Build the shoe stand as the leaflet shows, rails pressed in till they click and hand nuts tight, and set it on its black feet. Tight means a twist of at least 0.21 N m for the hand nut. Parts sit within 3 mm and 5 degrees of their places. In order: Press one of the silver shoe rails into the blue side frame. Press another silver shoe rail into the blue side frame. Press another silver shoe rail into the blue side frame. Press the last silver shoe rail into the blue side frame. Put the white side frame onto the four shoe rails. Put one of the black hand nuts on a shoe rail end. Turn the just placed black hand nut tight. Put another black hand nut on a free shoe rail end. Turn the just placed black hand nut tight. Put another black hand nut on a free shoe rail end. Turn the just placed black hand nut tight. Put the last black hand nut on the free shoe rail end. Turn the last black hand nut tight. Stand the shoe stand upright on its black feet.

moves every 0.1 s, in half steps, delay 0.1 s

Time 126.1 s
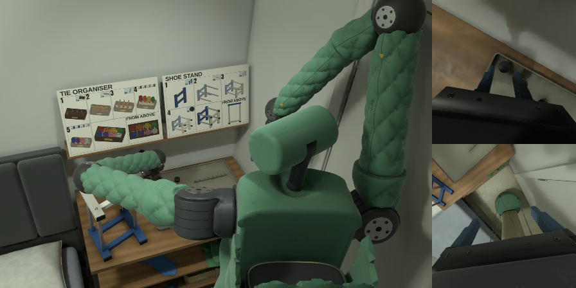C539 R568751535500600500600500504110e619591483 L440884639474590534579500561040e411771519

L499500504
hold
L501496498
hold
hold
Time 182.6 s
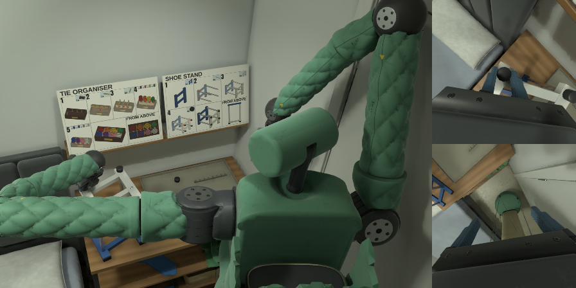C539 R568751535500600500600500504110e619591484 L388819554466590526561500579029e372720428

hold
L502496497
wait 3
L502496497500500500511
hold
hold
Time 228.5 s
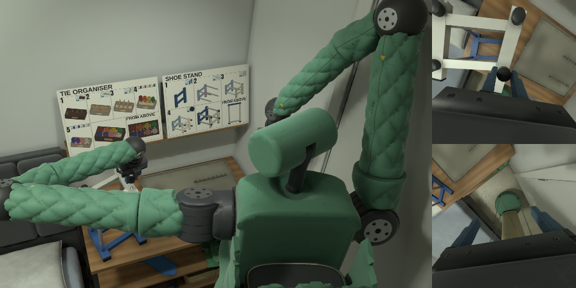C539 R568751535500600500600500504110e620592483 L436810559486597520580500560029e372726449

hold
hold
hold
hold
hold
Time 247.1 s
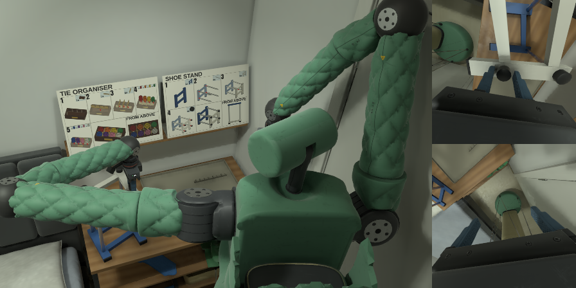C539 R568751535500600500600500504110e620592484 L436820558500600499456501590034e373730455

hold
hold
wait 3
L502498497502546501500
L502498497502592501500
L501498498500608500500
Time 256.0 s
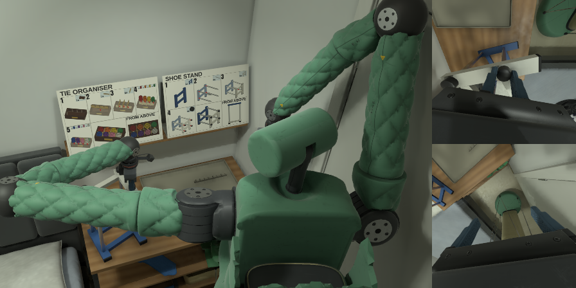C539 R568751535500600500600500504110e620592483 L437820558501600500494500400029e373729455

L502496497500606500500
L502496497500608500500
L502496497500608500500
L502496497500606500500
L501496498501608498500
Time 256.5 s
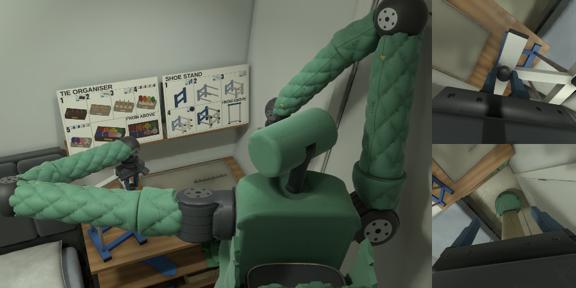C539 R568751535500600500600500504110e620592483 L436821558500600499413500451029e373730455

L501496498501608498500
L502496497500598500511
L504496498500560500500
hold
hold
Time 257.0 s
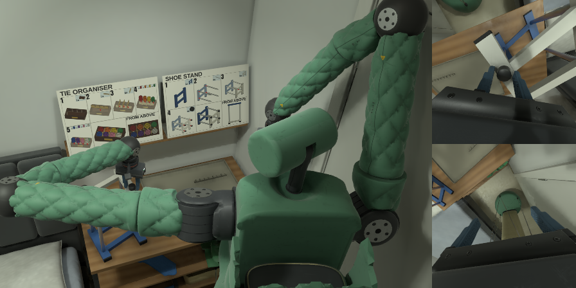C539 R568751535500600500600500504110e620592483 L436820558500600499402500517040e373730455

L502498497501492498500
L502498497500456500500
L501496498500416500500e500496507
L503496500500398500500
L503494500499396502500
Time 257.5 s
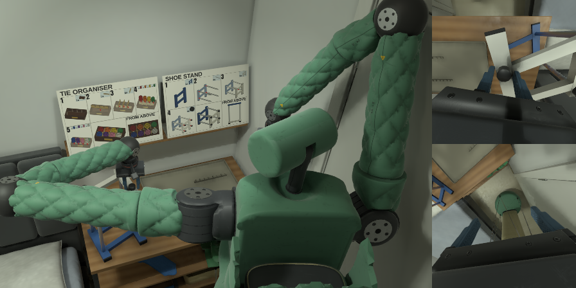C539 R568751535500600500600500504110e620592483 L436820558501600500406501465040e373729455

L502498497499396502500
L502496497500394500500
L502496497500394500500
L502496497500396500500
L502498497500394500500
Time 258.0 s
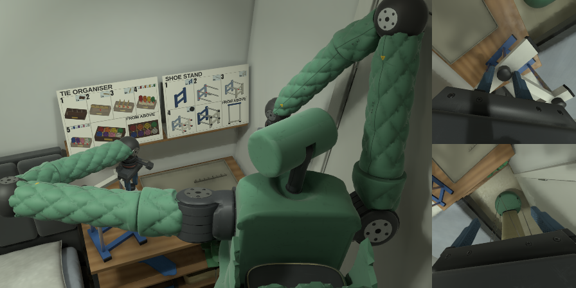C539 R568751535500600500600500504110e620592483 L436820558501600500479500402040e373730455

L502498497499396502500
L503496500499394502500
L503496500500396500500
L502496497500396500500e501498508
L502496497500394500500
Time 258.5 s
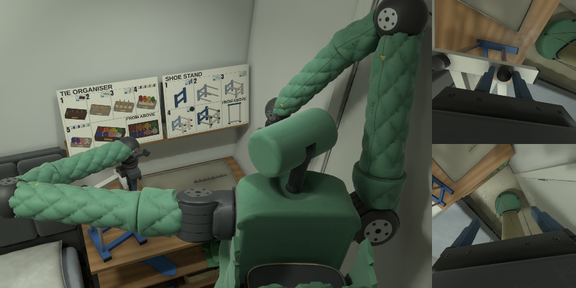C539 R568751535500600500600500504110e620592484 L437821558501600500571500429040e373730455

L501496498500396500500
L502498497500396500500
L504496498500394500500
L503496500500392500500
L501498498500396500500
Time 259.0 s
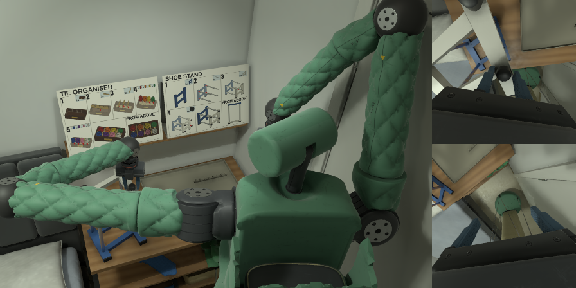C539 R568751535500600500600500504110e620592484 L437821558500600501598500521040e373730455

L501496498500394500500
L502496497500394500500
L502496497498394499500e502500511
L502496497500396500500
L503494500500400500500
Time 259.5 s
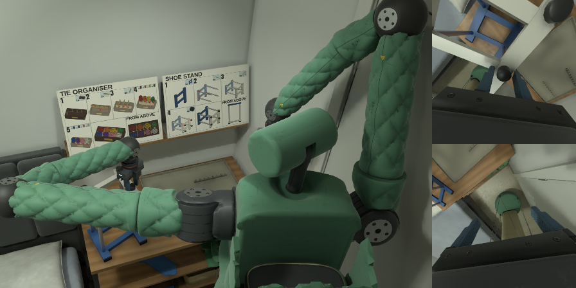C539 R568751535500600500600500504110e620592483 L436820558500600500535500594040e373730455

L502498497500440500500
L502498497500480500500
hold
L501496498500500500460
hold
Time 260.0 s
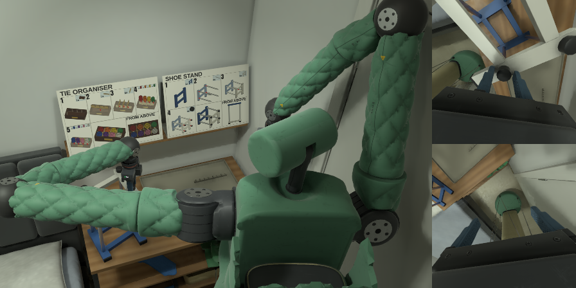C539 R568751535500600500600500504110e620592483 L436821558500600500508500600039e373730455

hold
hold
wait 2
L504496498500546500500
L504498498500590500500
L504498498502606501500
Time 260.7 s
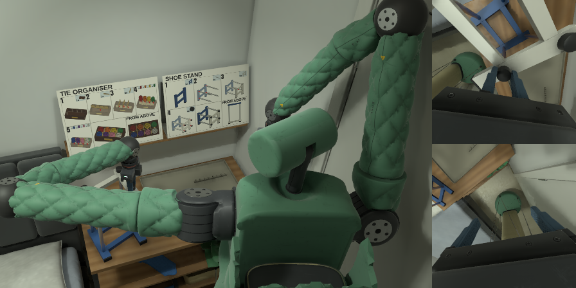C539 R568751535500600500600500504110e620592483 L436821558500600500531500595029e373731455

L504498498502608501500
L502498497500604500500
L502498497500606500500
L502498497500606500500e500494510
L502498497500606500500
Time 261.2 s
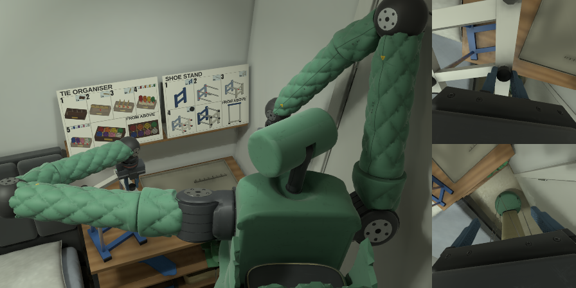C539 R568751535500600500600500504110e620592483 L436821558500600500597500524029e373730455

L502500497500606500500
L502500497501608498500
L502500497501608498500
L502500497500608500500
L502500497500606500500
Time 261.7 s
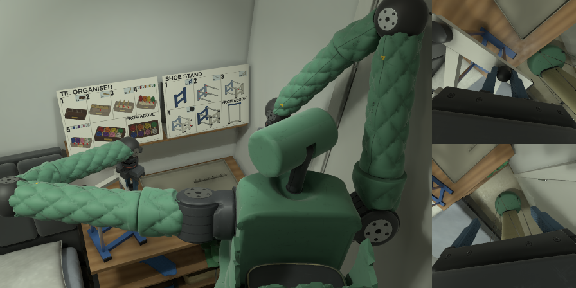C539 R568751535500600500600500504110e620592484 L437821558501600500572500431029e373730455

L501500498500608500500
L501500498500606500500
L501502498500604500500
L501502498500594500500
L501502498501586498500
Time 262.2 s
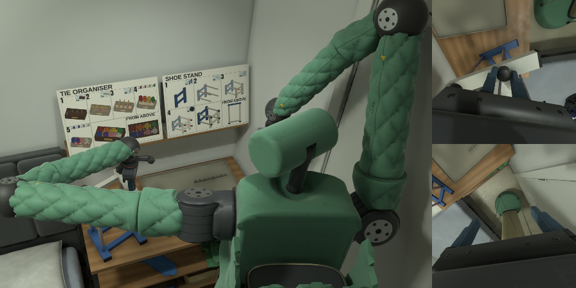C539 R568751535500600500600500504110e620592484 L437821558501600500481500402029e373730455

L501502498501574498500
L501502498500564500500
L501502498502552501500
L501502498502544501500e500494510
L501502498500536500500
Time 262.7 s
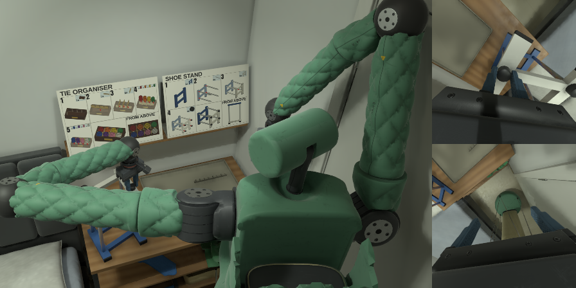C539 R568751535500600500600500504110e620592484 L437821558501600499428500431029e373730455

L501502498500530500500
L502502497500524500500
L501502498500518500500
L501502498500510500500
hold
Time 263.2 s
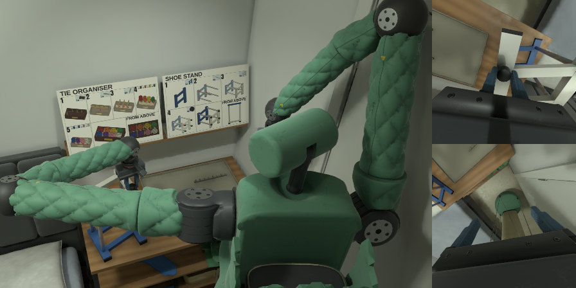C539 R568751535500600500600500504110e620592484 L437821558501600499414500450029e373729456

hold
L501502498502508501500
L501502498502518501500
L502502497500522500500
L502502497500522500500
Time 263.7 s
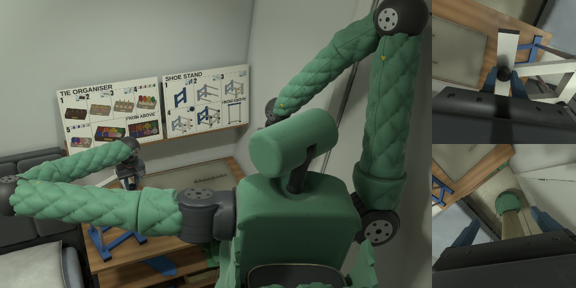C539 R568751535500600500600500504110e620592484 L437821558500600499409500458029e373729456

L501502498500522500500
L502502497500520500500
L502502497500512500500
hold
hold
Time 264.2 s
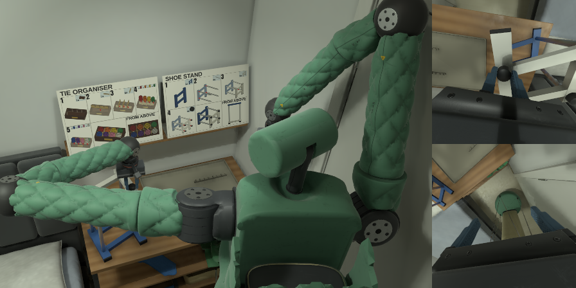C539 R568751535500600500600500504110e620592484 L436821558501600499404500472029e373729456

L502502497500508500500
L502502497500516500500
L502502497502516501500
L502502497502516501500
L502502497500510500500
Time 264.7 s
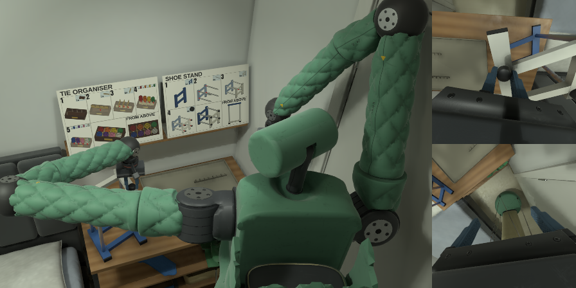C539 R568751535500600500600500504110e620592484 L436821558500600500402500481029e373729455

hold
hold
L502496497500500500500
hold
hold
hold
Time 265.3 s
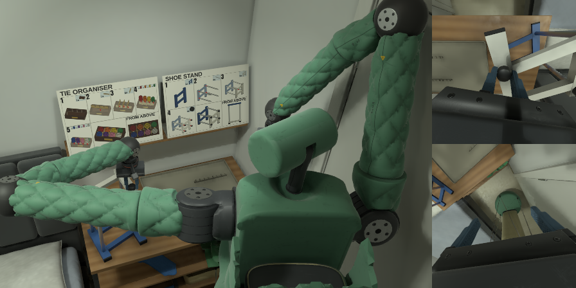C539 R568751535500600500600500504110e620592483 L436821558500600500401500484029e373729455

hold
hold
hold
hold
L502496497500500500511
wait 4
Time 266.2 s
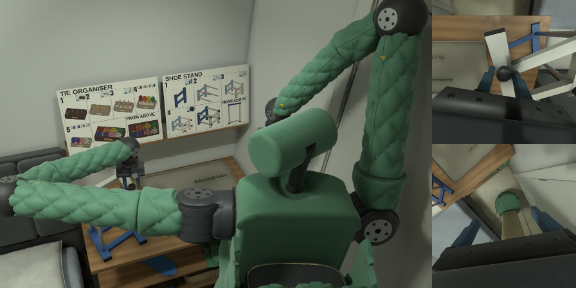C539 R568751535500600500600500504110e620592483 L436821558500600500401500484040e373729455

L503494500
L503488500
L503472500500502500500
L501460498500496500500
L493462500500472500500
L483472502500446500504
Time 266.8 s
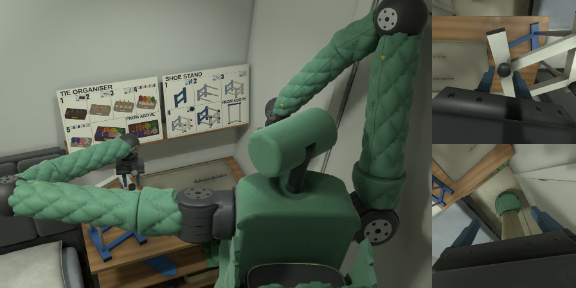C539 R568751535500600500600500504110e620592483 L436815559500600500402500480040e373728453

L474480505500430497500
L464484508500420497507
L458488509498416499500
L456492509497412500500
L454494508497412500500
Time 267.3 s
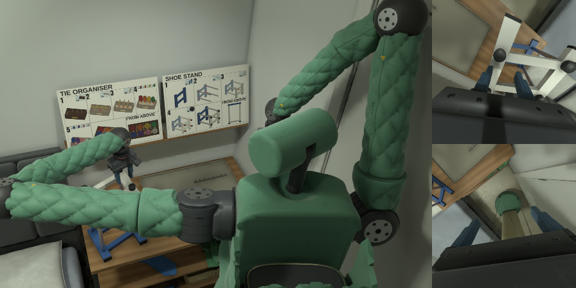C539 R568751535500600500600500504110e620592484 L426811561502600500439501420047e372726450

L455496506500412500505
L458498506499414502500
L456500505499414502500
L458504506499414502500
L459508504499416502500
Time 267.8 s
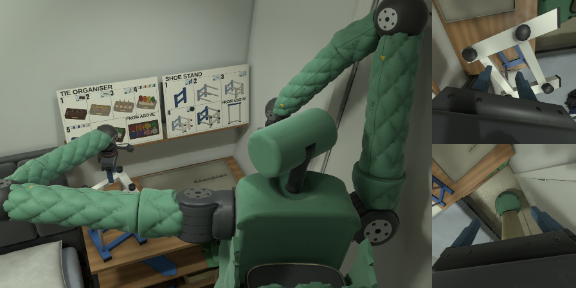C539 R568751535500600500600500504110e620592483 L413812563502600500518500402052e372726447

L468510503499426502500
L476512502499438502500
L486514502500452503500
L496512499500470503500
L500510497500486500500
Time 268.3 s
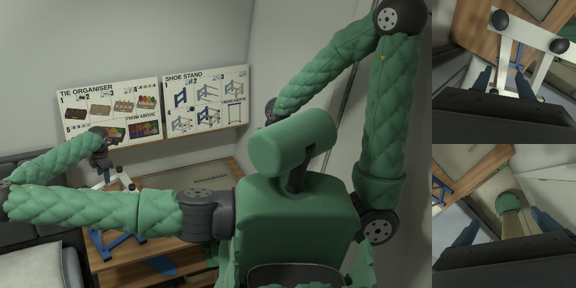C539 R568751535500600500600500504110e621592484 L406816565501600500570499428052e372726448

L502506497500496500500
L502502497
hold
hold
L504498498
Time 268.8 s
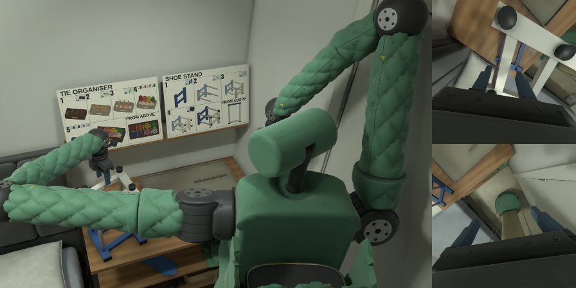C539 R568751535500600500600500504110e620592483 L406818565501600500572499431052e372727448

L504508498
L505518496500500503500
L505524496
L504526498
L502524497
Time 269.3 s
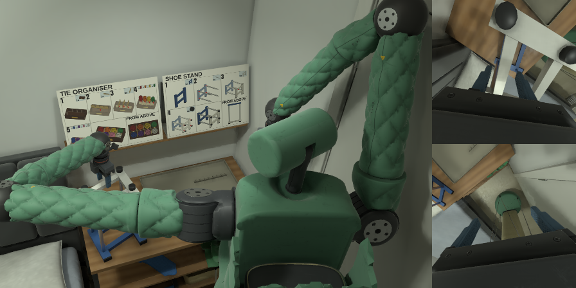C539 R568751535500600500600500504110e620592484 L406823565500600500572500431052e372728449

L502520497e500504520
L501510498
hold
hold
L502496497500500500460
L502496497500500500460
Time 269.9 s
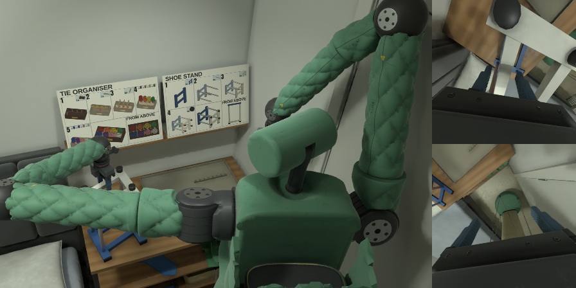C539 R568751535500600500600500504110e621592483 L406827564500600500572500431052e372728450

L502496497500500500460
L503496500500500500460
hold
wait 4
L502496497
hold
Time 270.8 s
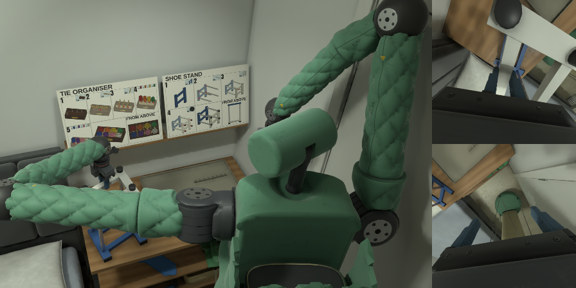C539 R568751535500600500600500504110e621592484 L406827564500600500572500431023e372728450

hold
L507490490503500502500
L514484481506500505500
L520478473511500508500
L524474468513500510500
L528472463513500510500
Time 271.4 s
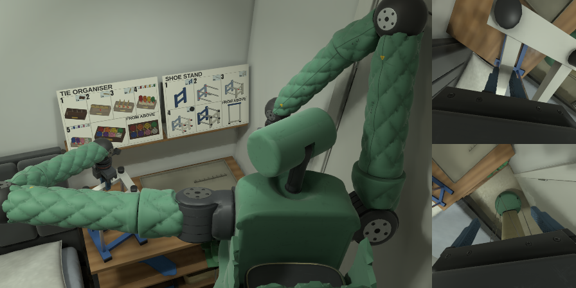C539 R568751535500600500600500504110e621592483 L409824560495600507572509431023e372725444

L529472462514502511500
L529472462513502510500
L527474460511500508500
L529476462511500508500
L531476458513500510500
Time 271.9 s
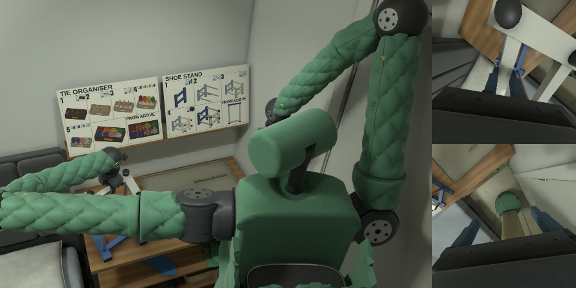C539 R568751535500600500600500504110e621592484 L417818550485597521570525434023e372720432

L531476458513502510500
L528474463511502508500
L521470488513504510500
L512468517516506509500
L501474538514508508500
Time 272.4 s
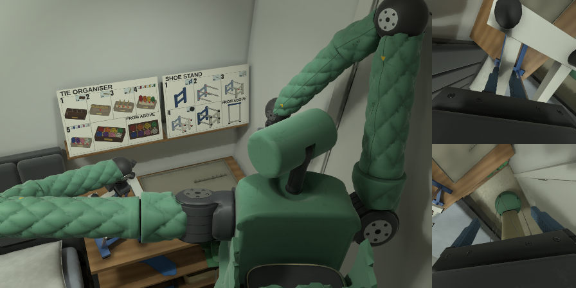C539 R568751534500600500600500504110e621592484 L422813545477590536565542437023e372718427

L492480551510508507500
L488484553506508505500
L486486552508508503500
L484486548509506504500
L484488548508506506500
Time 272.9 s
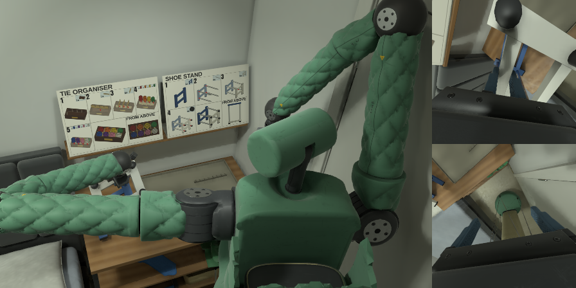C539 R568751535500600500600500504110e621592483 L418811561476586544558550436023e372721433

L487490548506506505500
L486492549508506503500
L481492548508506503500
L482494551508508503500
L480496550506506505500
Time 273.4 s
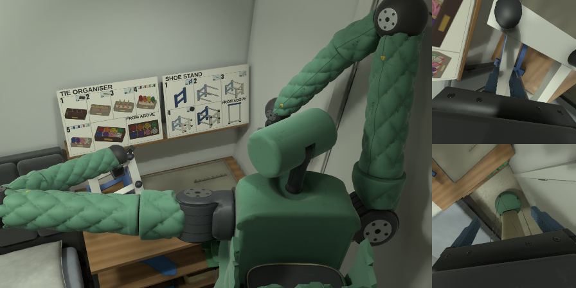C539 R568751535500600500600500504110e621592483 L413811575477583551552555435023e372724441

L482498544506504505500
L488504533508506503500
L494508515510506503500
L504506485512502507500
L517502460516500509500
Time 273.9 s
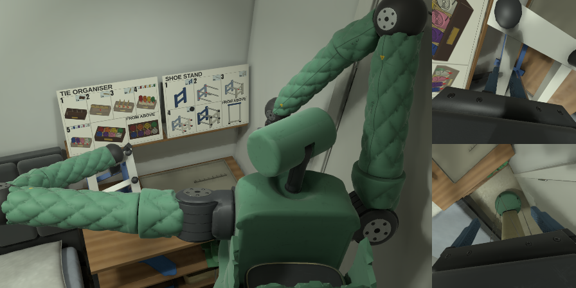C539 R568751535500600500600500504110e621592483 L409815583476577559547562438023e372726443

L522504451517500508500
L523504450515500506500
L523506450515500506500
L520508453514500508500
L522512454514500508500
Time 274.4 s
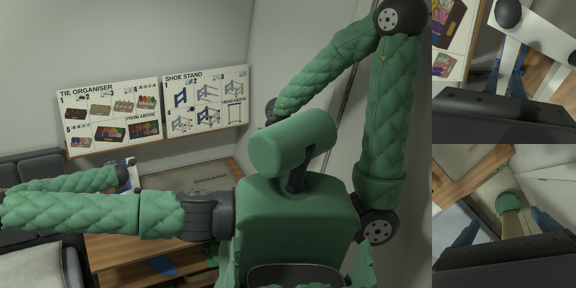C539 R568751535500600500600500504110e621592483 L414817570471564571542575449023e372723436

L522514454515500506500
L519516454515500506500
L518516456512500507500
L519518454514500508500
L518520456514500508500
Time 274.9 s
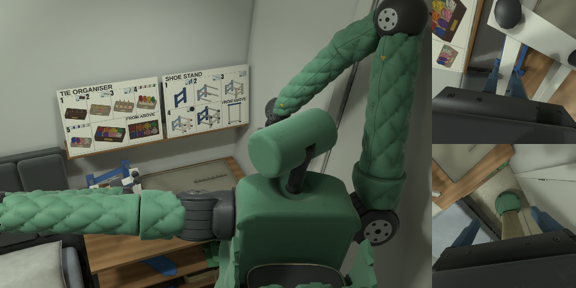C539 R568751535500600500600500504110e621592484 L419823558467550580537585463023e372723434

L518522459512500507500
L517526460512500507500
L519528462512500507500
L518528463512500507500
L518530463512500507500
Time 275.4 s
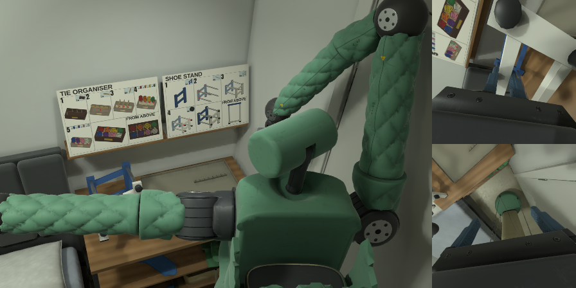C539 R568751535500600500600500504110e621592484 L424830548464534587531592477023e372728438

L516530465512500507500
L516532465515500506500
L515532466512500507500e505536536
L514532468512500507500e508540539
L514534468514500508500
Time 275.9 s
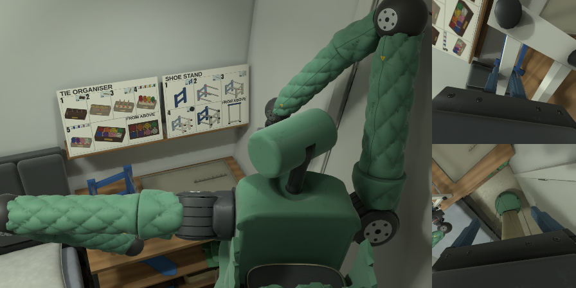C539 R568751535500600500600500504110e621592484 L427839539463518591525596492023e373738446

L515536466514500508500
L514534471512500507500
L512528477511500506500
L510524480509500504500
L506516485506500502500
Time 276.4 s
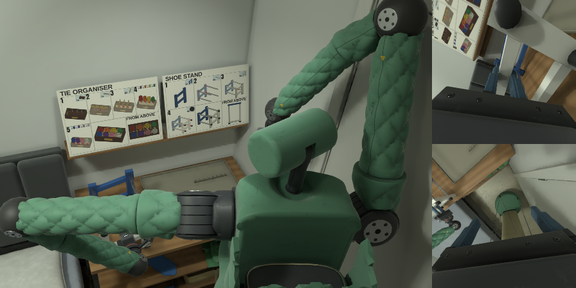C539 R568751535500600500600500504110e620592484 L430848532462503593520598505023e376750453

L506510489503500502500
L504504495
hold
hold
hold
